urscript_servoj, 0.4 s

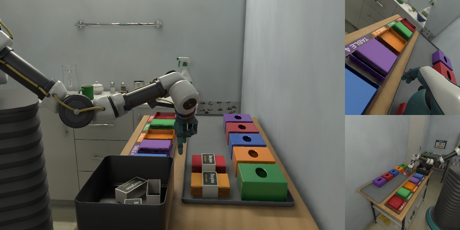R joints 41 14 66 44 -90 -61, 586 -257 79, 0 0 -100, 49 87 0, 92, tips 15 -7 124, 24 99 125, 6 100 126, -10 40 66, -22 39 59. Torso joints 399. Base. Camera 116 -1193 486, 41 87 -28, 91 -43 -1
servoj([0.7225, 0.2440, 1.1504, 0.7712, -1.5771, -1.0685])
rq_move(12)
set_thumb([0.015, -0.007, 0.124])
set_index([0.024, 0.099, 0.125])
set_middle([0.006, 0.100, 0.126])
set_ring([-0.010, 0.040, 0.066])
set_little([-0.022, 0.039, 0.059])
set_torso([0.399])
set_base([0.000, 0.000, 0.0000])

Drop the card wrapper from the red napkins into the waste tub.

servoj([0.7064, 0.2341, 1.1916, 0.7593, -1.5892, -1.0485])
rq_move(11)
set_middle([0.006, 0.101, 0.125])
set_little([-0.021, 0.039, 0.058])
set_base([0.034, -0.054, -0.0007])
